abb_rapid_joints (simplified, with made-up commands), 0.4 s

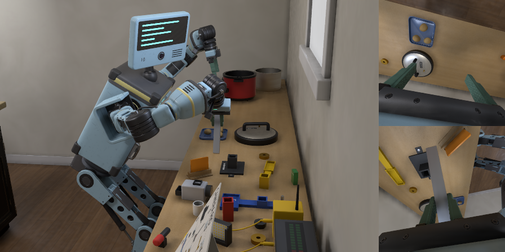R joints 142 62 -88 102 126 -87 -45, 477 -250 224, -1 50 -87, -100 -2 0, 24. L joints 160 63 -84 113 -65 111 -124, 404 317 309, 21 -1 -98, -1 100 -1, 110. Torso joints 346. Base. Camera 669 -1886 792, -17 93 -33, 98 17 -3
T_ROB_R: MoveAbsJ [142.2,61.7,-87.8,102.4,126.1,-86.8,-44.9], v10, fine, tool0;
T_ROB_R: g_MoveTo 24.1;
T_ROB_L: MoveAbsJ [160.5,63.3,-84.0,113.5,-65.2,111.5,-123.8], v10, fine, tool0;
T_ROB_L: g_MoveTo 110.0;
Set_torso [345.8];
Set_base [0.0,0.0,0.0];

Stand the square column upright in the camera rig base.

T_ROB_R: MoveAbsJ [141.5,62.2,-87.9,103.3,125.6,-86.0,-45.1], v20, fine, tool0;
T_ROB_R: g_MoveTo 13.6;
